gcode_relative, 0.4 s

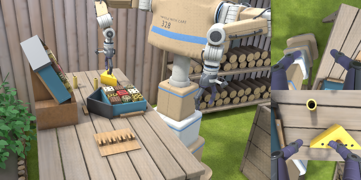R 245 -369 119, 1 0 -100, -41 -91 0, 61, tips 0 -39 146, 0 38 146. L 299 331 190, 0 -1 -100, 99 -15 0, 68, tips 0 42 146, 0 -42 146. Base. Camera 1210 781 715, -65 -62 -44, -70 71 4

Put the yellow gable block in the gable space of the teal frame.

T1 G91 G1 X-43.7 Y-53.6 Z-13.8 A0.1 B0.5 C0.0 S61.1
T2 G91 G1 X-0.5 Y-0.6 Z0.4 A0.0 B0.0 C0.0 S68.2
